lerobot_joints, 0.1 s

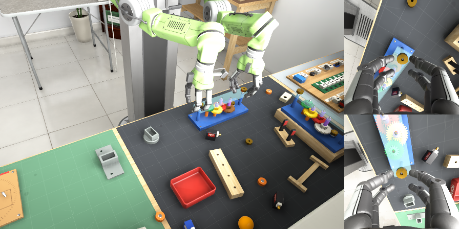R joints -20 -35 86 46 40 -123 74, 421 -85 102, -1 -6 -100, 98 -21 0, 32, tips 18 -24 147, 18 24 146, -18 24 146, -18 -24 147. L joints -10 -22 52 80 55 -138 -88, 433 126 101, 2 -5 -100, 87 49 0, 32, tips 18 24 147, 18 -24 146, -18 -24 147, -18 23 146. Torso joints 731. Base. Camera 952 -526 688, -61 39 -69, 50 87 6
{"right_j1.pos": -20.3, "right_j2.pos": -34.7, "right_j3.pos": 85.6, "right_j4.pos": 46.3, "right_j5.pos": 39.6, "right_j6.pos": -122.5, "right_j7.pos": 74.1, "right_grip.pos": 26, "right_thumb_x.pos": 18.0, "right_thumb_y.pos": -24.3, "right_thumb_z.pos": 146.5, "right_index_x.pos": 18.4, "right_index_y.pos": 24.0, "right_index_z.pos": 146.3, "right_middle_x.pos": -18.4, "right_middle_y.pos": 23.6, "right_middle_z.pos": 146.4, "right_ring_x.pos": -18.4, "right_ring_y.pos": -24.2, "right_ring_z.pos": 146.6, "left_j1.pos": -9.8, "left_j2.pos": -22.1, "left_j3.pos": 51.7, "left_j4.pos": 80.2, "left_j5.pos": 55.0, "left_j6.pos": -138.0, "left_j7.pos": -87.5, "left_grip.pos": 25, "left_thumb_x.pos": 18.2, "left_thumb_y.pos": 23.8, "left_thumb_z.pos": 146.6, "left_index_x.pos": 18.4, "left_index_y.pos": -24.0, "left_index_z.pos": 146.1, "left_middle_x.pos": -18.4, "left_middle_y.pos": -23.7, "left_middle_z.pos": 146.5, "left_ring_x.pos": -18.4, "left_ring_y.pos": 23.5, "left_ring_z.pos": 146.3, "t1.pos": 730.8, "forward.pos": 0.0, "left.pos": 0.0, "turn_left.pos": 0.0}

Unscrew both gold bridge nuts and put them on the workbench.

{"right_j1.pos": -20.4, "right_j2.pos": -37.4, "right_j3.pos": 90.6, "right_j4.pos": 41.7, "right_j5.pos": 39.5, "right_j6.pos": -120.0, "right_j7.pos": 102.1, "right_grip.pos": 26, "right_thumb_x.pos": 18.0, "right_thumb_y.pos": -24.4, "right_thumb_z.pos": 146.5, "right_index_x.pos": 18.4, "right_index_y.pos": 24.1, "right_index_z.pos": 146.3, "right_middle_x.pos": -18.4, "right_middle_y.pos": 23.6, "right_middle_z.pos": 146.3, "right_ring_x.pos": -18.4, "right_ring_y.pos": -24.2, "right_ring_z.pos": 146.6, "left_j1.pos": -9.9, "left_j2.pos": -20.7, "left_j3.pos": 48.7, "left_j4.pos": 82.6, "left_j5.pos": 58.9, "left_j6.pos": -142.3, "left_j7.pos": -113.0, "left_grip.pos": 25, "left_thumb_x.pos": 18.2, "left_thumb_y.pos": 23.6, "left_thumb_z.pos": 146.4, "left_index_x.pos": 18.4, "left_index_y.pos": -24.2, "left_index_z.pos": 146.1, "left_middle_x.pos": -18.4, "left_middle_y.pos": -23.5, "left_middle_z.pos": 146.5, "left_ring_x.pos": -18.4, "left_ring_y.pos": 23.3, "left_ring_z.pos": 146.4, "t1.pos": 730.8, "forward.pos": -0.1, "left.pos": 0.1, "turn_left.pos": 0.0}
